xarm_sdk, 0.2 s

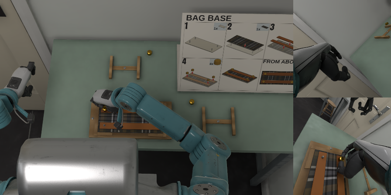R 447 37 22, 0 0 -100, 49 87 0, 4, tips 16 34 107, 20 61 109, 7 45 69. L 504 274 119, 41 -7 -91, -89 16 -42, 19, tips 17 -23 106, 17 -70 108, 6 -43 74. Base. Camera -52 -124 1310, 39 2 -92, 3 -100 -1
right.set_servo_cartesian([447.2, 37.2, 22.1, 179.9, -0.2, 150.4])
right.set_gripper_position(37)
right.move_thumb(16.1, 33.6, 106.5)
right.move_index(20.2, 60.5, 108.7)
right.move_middle(6.6, 45.1, 69.3)
left.set_servo_cartesian([503.8, 273.9, 118.6, -155.3, 0.2, -99.8])
left.set_gripper_position(166)
left.move_thumb(17.2, -23.1, 106.4)
left.move_index(17.0, -70.3, 107.8)
left.move_middle(6.4, -43.3, 74.2)
base.move(0.0, 0.0, 0.0)

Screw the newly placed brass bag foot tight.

right.set_servo_cartesian([446.7, 37.6, 22.0, 179.9, -0.2, 150.4])
right.set_gripper_position(0)
right.move_thumb(21.3, 40.8, 102.5)
right.move_index(19.7, 52.1, 104.5)
right.move_middle(6.6, 45.0, 68.6)
left.set_servo_cartesian([503.9, 273.8, 118.8, -155.3, 0.2, -99.8])
left.move_thumb(16.8, -23.0, 106.8)
left.move_index(16.8, -70.2, 107.1)
left.move_middle(6.4, -43.4, 74.2)
base.move(-0.1, -0.2, 0.0)
